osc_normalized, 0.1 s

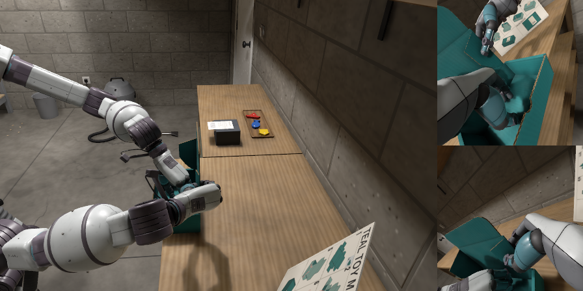R 854 -234 1013, 1 90 -44, 100 -1 0, 3, tips 21 38 152, 29 61 153, 6 62 153. L 780 -139 886, 13 1 -99, -75 66 -9, 40, tips 21 -28 153, 30 -88 155, 6 -88 154. Base. Camera 834 -929 1568, 8 85 -51, 100 -9 1

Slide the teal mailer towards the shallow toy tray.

[-0.010, -0.009, 0.000, 0.000, 0.000, 0.000, 0.91, 0.000, -0.020, 0.003, 0.002, 0.015, 0.002, -0.001, 0.010, 0.000, 0.000, 0.000, 0.000, 0.000, 0.000, 0.000, 0.30, 0.000, 0.000, 0.000, 0.000, 0.000, 0.000, 0.000, 0.000, 0.000, 0.000, 0.000, 0.000]
